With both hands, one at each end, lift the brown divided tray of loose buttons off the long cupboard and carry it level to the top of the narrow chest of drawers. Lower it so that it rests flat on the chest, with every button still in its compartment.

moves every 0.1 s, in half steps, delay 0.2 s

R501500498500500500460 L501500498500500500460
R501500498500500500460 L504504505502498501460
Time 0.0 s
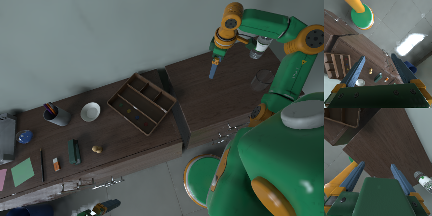C568 R537645347500600499547501588080e583593327 L448618220499600500453500412080e484577188

R502500496500500500460 L510512515504492500460e494508494
R504498497500500500477 L517522532508486498500e486516492
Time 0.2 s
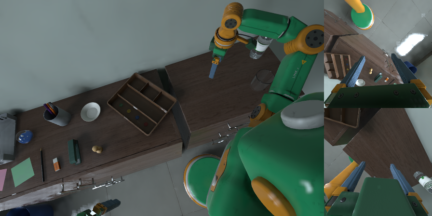C568 R537645347501600499547501588054e583593327 L448619221499600500454500411080e484577188

L524532552514478496460e481520492
R501500498 L533542570517472493475e480520494
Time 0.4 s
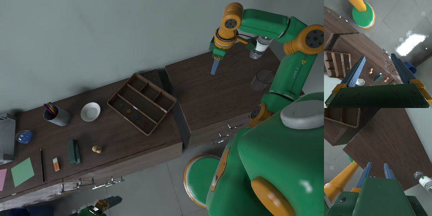C568 R537645347501600499547501588031e583593327 L450621224499600503458502409057e483579187

L538550582520466493500e479522498
L541552588523464492500e480522503
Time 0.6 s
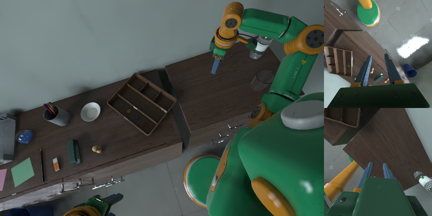C568 R537645347501600499547501588031e583593327 L453625232501600508468508406032e481581187

L543552589524464490500e485514508
L543552589525464488500e487508516
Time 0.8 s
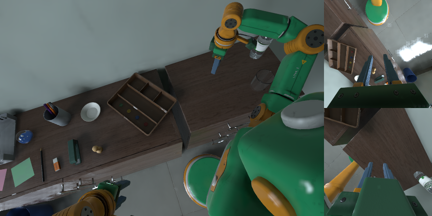C568 R537645347501600499547501588031e583593327 L457631242501599516482516403032e479583187

L542552591524464486500e488506523
L542552591525464484500e487506532
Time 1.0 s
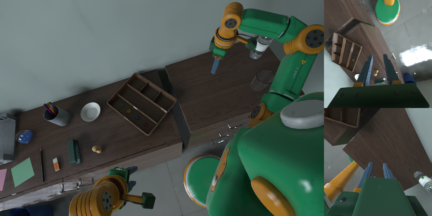C568 R537645347501600499547501588031e583593327 L462637252502597523496524403032e477583189

L540552590525464484500e487506536
L540552590524466481500e488506543
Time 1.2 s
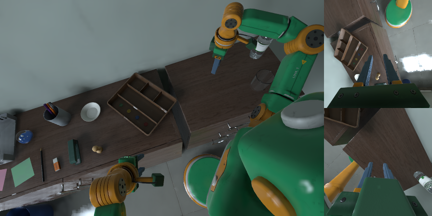C568 R537645347501600499547501588031e583593327 L466643262504595531510531405032e476584193

L540550590524466481500
L541550588523466478500
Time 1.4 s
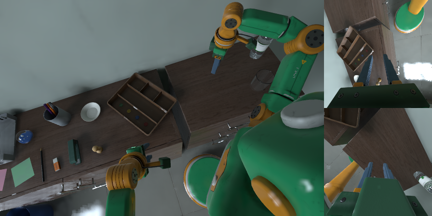C568 R537645347501600499547501588031e583593327 L470649272506592539524537410032e475584199

L541550588523466478500
L539550587521468477500
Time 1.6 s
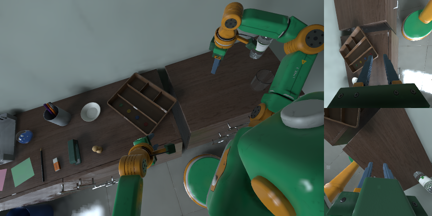C568 R537645347501600499547501588031e583593327 L475655282507588547538541417032e474585206

L539548584521470477500
L534542575519474478500
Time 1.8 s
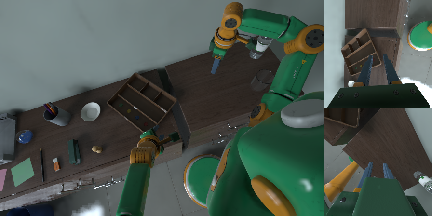C568 R537645347501600499547501588031e583593327 L479661292508584553551542425032e475586214

L529536564518478480500
L522526548515482485500
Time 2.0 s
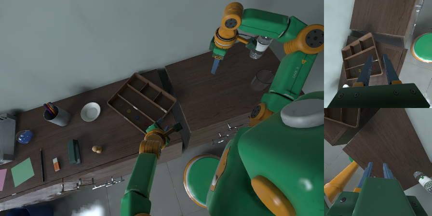C568 R537645348501600499547501588031e583593327 L483666301509580559562542433032e476588223

L513516530509488491500
L508508515505494496500
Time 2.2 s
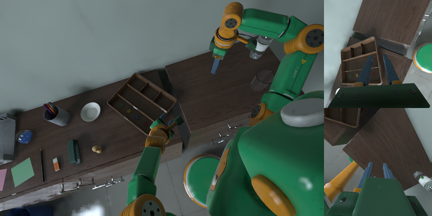C568 R537645348501600499547501588031e583593327 L486669307510576564569541440032e478590229

hold
L500500500503500499500
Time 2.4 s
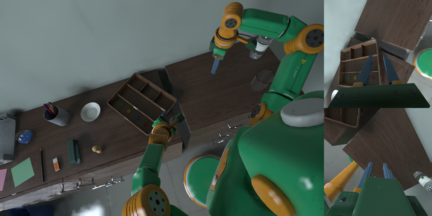C568 R537645347501600499547501588031e583593327 L487670309510575565571540442032e479591231

hold
hold
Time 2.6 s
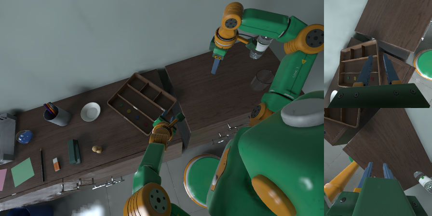C568 R537645347501600499547501588031e583593327 L487670309510575566571540443032e479591231

hold
hold
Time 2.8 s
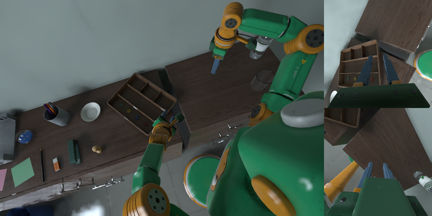C568 R537645347501600499547501588031e583593327 L487670309510575566571541443032e479591231

R503498495 L501500494
hold
hold
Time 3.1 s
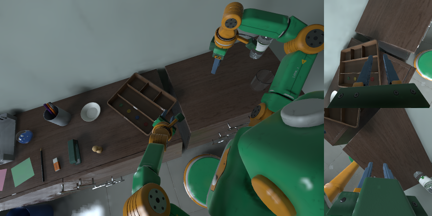C568 R537645347501600499547501588031e583593327 L487670309510575566571541443032e479591231

hold
hold
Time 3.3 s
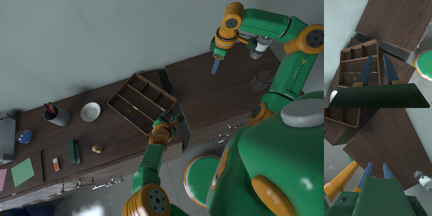C568 R537645347501600499547501588031e583593327 L487670309510575566571541443032e479591231

R501502498
R497508505501502507500
R493520517500502513500
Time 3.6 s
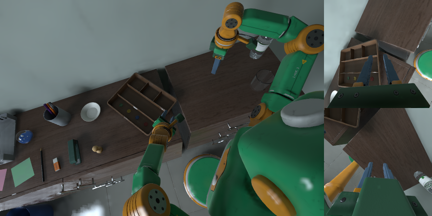C568 R537646347500600499547501588031e583593327 L487670309510575566571541443032e479591231

R485536528498500520500
R472552535497498526500
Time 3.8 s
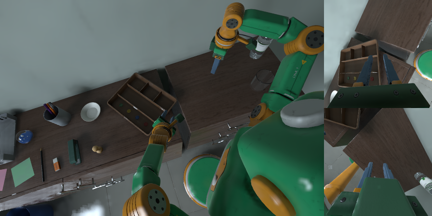C568 R536648349496600498547503588031e584596328 L487670309510575566571541443032e479591231

R455566537500494530500e502572522
R435576533502488530500e486584526
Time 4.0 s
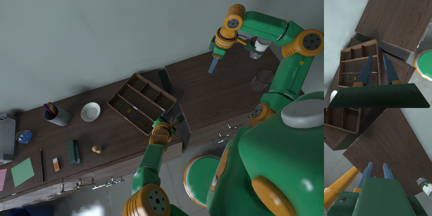C568 R533653353486599496546510588031e585602330 L487670309510575566571541443032e479591231

R408580523507480529500
R382576509514470528500e446584525
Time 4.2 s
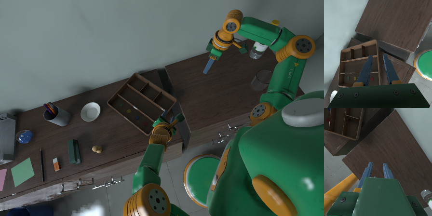C568 R526662357475597495541515590031e584611333 L487670309510575566571541443032e479591231

R361562496520462527500e430564519
R348542482529456522500e415542515
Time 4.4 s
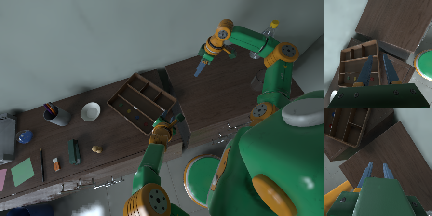C568 R514671358466594495529515594031e578621335 L487670309510575566571541443032e479591231

R349520473537452520500e411526509
R357500466540450519500e415512502
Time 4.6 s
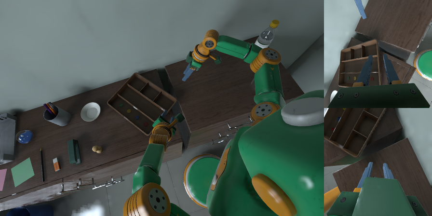C568 R497676357460592497512508599031e568626337 L486670309510575566571541443032e479591231

R375484467541454517500e424498498
R400476471537462515500e441488495
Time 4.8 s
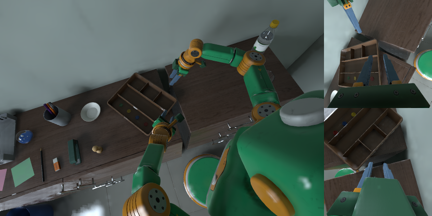C568 R482677353454589502492494600031e558628337 L486670309510575566571541443032e479591231

R428478477528472511500e455488494
R458484484519484508500
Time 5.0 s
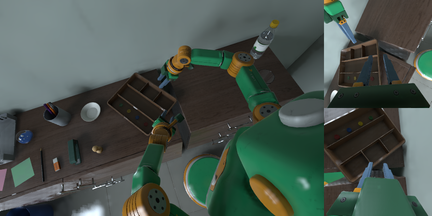C568 R468674349449585508476477594031e551626337 L486670309510575566571541443032e479591231

R484490491509494505500
hold
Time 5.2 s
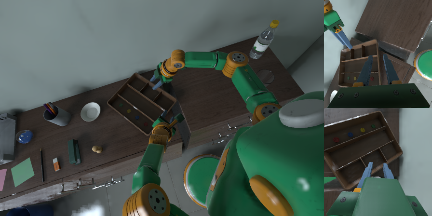C568 R465673348447584510472472592031e548625336 L486670309510575566571541443032e479591231

hold
hold
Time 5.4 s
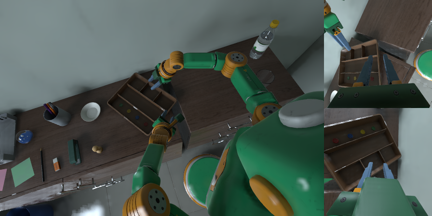C568 R465672348446584510472471592031e548625336 L487670309510575566571541443032e479591231

L496510500
L491524504
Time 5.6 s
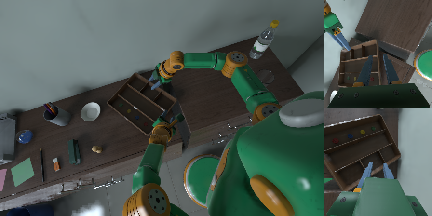C568 R465672348446584510472471592031e548625336 L486670309510575566571541443032e479591231

L486540509
R501500498 L483550514
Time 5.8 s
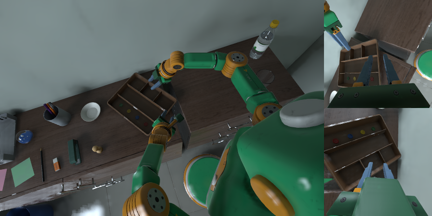C568 R465672348446584510472471592031e548625336 L486673310511575566571541443032e478593232

L482554513
L483552511
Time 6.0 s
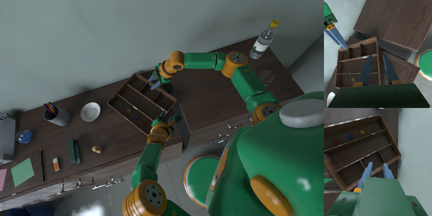C568 R465672348446584510472471592031e548626336 L484678311511575566571540442032e476599233

L484546509
L486538509
